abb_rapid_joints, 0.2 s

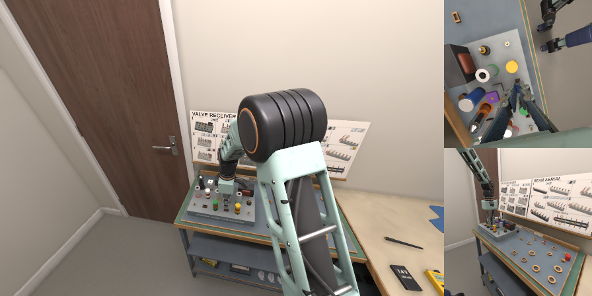R joints -33 30 -8 108 6 42 112, 449 210 107, 0 0 -100, -100 0 0, 9. Torso joints 377. Base. Camera 8 151 713, 82 15 -55, 18 -98 0
MoveAbsJ [-33.1,30.5,-8.0,107.9,5.8,42.3,111.9], vmax, fine, tool0;
g_MoveTo 8.7;
Set_torso [377.1];
Set_base [0.0,0.0,0.0];

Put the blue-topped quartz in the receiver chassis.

MoveAbsJ [-33.0,30.9,-7.9,108.1,5.9,41.5,111.8], vmax, fine, tool0;
g_MoveTo 0.0;
Set_base [-0.1,-0.1,0.0];
